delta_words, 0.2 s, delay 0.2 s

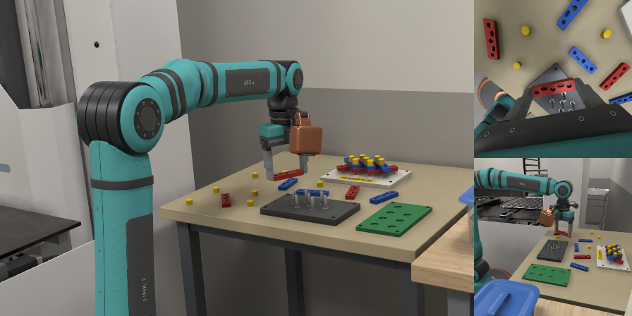R 81 467 1637, -1 100 0, 90 1 44, 82. Camera 549, -2 25 97, 100 8 0

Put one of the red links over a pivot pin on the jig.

R right 44 down 14 near 70 cw 17 tipright 1 close 10
